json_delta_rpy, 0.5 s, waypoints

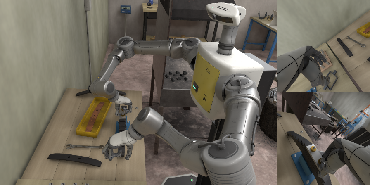R 468 -198 148, -1 2 -100, -96 -28 0, 11, tips 16 31 122, 18 70 123, 7 47 80, -11 44 71. L 542 195 233, 0 0 -100, -98 18 0, 50, tips 13 -17 134, 26 -84 135, 7 -84 135, -11 -44 72. Base. Camera 623 850 939, -19 -83 -52, -98 19 5

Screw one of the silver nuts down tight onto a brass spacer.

{"right": {"position": {"x": -0.9, "y": -2.8, "z": 0.9}, "rotation": {"roll": -1.2, "pitch": -0.4, "yaw": 68.7}, "thumb": {"thumb_x": 0.2, "thumb_y": 0.6, "thumb_z": -0.1}, "index": {"index_x": 0.6, "index_y": 0.0, "index_z": 0.0}, "middle": {"middle_x": 0.0, "middle_y": 0.5, "middle_z": -0.6}, "ring": {"ring_x": 0.0, "ring_y": 0.0, "ring_z": -0.7}}, "left": {"position": {"x": -0.3, "y": 0.5, "z": 0.1}, "thumb": {"thumb_x": -0.6, "thumb_y": 0.6, "thumb_z": 0.1}, "index": {"index_x": 0.2, "index_y": -0.7, "index_z": 0.0}, "middle": {"middle_x": -0.1, "middle_y": -0.7, "middle_z": 0.0}, "ring": {"ring_x": 0.0, "ring_y": 0.0, "ring_z": -0.1}}, "base": {"forward": 0.0, "left": 0.1, "turn_left": 0.0}}
